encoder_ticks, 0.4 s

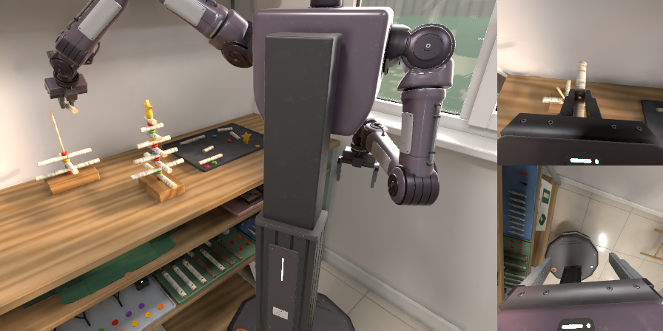R joints -21 8 -22 117 -8 -95 31, 307 -105 23, 0 0 -100, 0 -100 0, 110. L joints 39 143 -122 83 17 18 -43, -76 836 307, 24 62 -74, 93 -37 0, 19. Torso joints 806. Base. Camera -751 -184 611, 80 39 -47, 43 -90 -1
1811,2141,1795,3380,1961,969,2403,110,2488,3671,656,2995,2238,2255,1563,19,806,0,0,2048

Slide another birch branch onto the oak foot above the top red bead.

1811,2141,1795,3379,1961,970,2403,110,2523,3677,618,2941,2256,2302,1553,0,806,0,0,2048
